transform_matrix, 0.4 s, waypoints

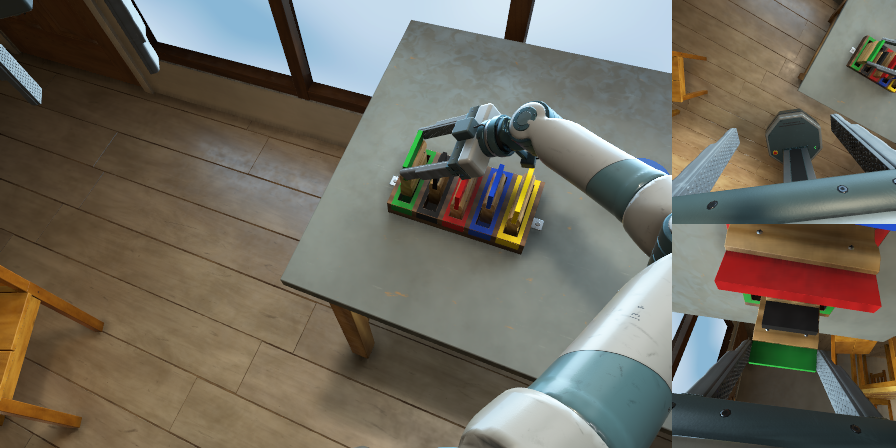R 695 -390 938, 46 63 -62, -81 59 0, 89. L 600 10 1411, 0 0 -100, 0 -100 0, 128. Camera 112 -230 1837, 47 3 -88, -21 -97 -14
right matrix: -0.371 -0.807 0.459 0.695 -0.501 0.591 0.632 -0.390 -0.781 0.004 -0.624 0.938; gripper: 0.089
left matrix: 1.000 0.000 -0.002 0.600 0.000 -1.000 0.002 0.010 -0.002 -0.002 -1.000 1.411; gripper: 0.128

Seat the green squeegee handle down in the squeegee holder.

right matrix: -0.371 -0.807 0.461 0.695 -0.501 0.591 0.632 -0.390 -0.782 0.004 -0.623 0.926; gripper: 0.070
left matrix: 1.000 0.000 -0.001 0.600 0.000 -1.000 0.001 0.011 -0.001 -0.001 -1.000 1.411
